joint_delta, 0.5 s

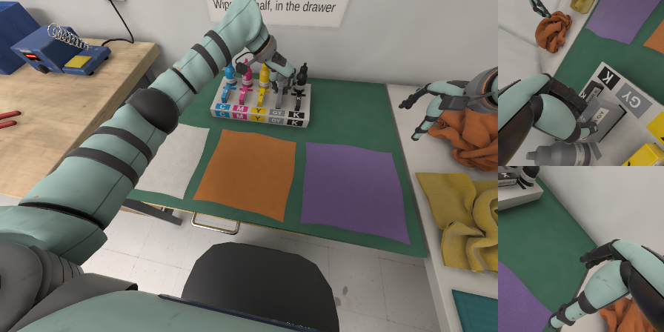R joints 122 96 -106 125 -127 65 -134, 520 -292 941, 0 0 -100, 100 0 0, 81, tips 13 -8 104, 18 86 105, 3 86 106. L joints 87 25 -40 53 113 -90 -33, 658 4 885, 16 -3 -99, 6 100 -2, 10, tips 13 -26 104, 17 -49 105, 3 -48 105. Torso joints 151. Base. Head 10 48. Camera 197 12 1242, 45 12 -89, 17 -98 -4

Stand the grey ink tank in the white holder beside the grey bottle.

R500500500500500500500499t500500500i500500500m500500500 L495495501492501498484490t501487496i500507498m500506497
